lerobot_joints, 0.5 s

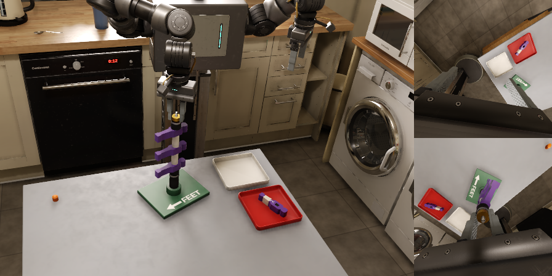R joints 125 16 -118 92 -72 33 8, 550 -159 328, 0 0 -100, -42 -91 0, 25. L joints 153 37 -124 122 -72 45 -141, 401 278 428, 0 0 -100, 78 -63 0, 110. Torso joints 718. Camera 1638 -354 1050, -78 21 -58, 21 97 7
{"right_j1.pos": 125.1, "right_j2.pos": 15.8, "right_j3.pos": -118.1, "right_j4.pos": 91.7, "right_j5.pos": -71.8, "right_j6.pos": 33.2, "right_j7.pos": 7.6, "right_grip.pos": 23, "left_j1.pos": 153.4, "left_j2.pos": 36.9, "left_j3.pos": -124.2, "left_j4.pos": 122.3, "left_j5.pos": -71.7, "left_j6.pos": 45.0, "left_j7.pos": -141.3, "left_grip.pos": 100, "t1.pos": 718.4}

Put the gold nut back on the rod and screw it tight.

{"right_j1.pos": 125.1, "right_j2.pos": 15.8, "right_j3.pos": -118.1, "right_j4.pos": 91.8, "right_j5.pos": -71.7, "right_j6.pos": 33.3, "right_j7.pos": 61.5, "right_grip.pos": 0, "left_j1.pos": 153.3, "left_j2.pos": 36.8, "left_j3.pos": -124.2, "left_j4.pos": 122.2, "left_j5.pos": -71.7, "left_j6.pos": 45.1, "left_j7.pos": -141.3, "left_grip.pos": 100, "t1.pos": 718.1}
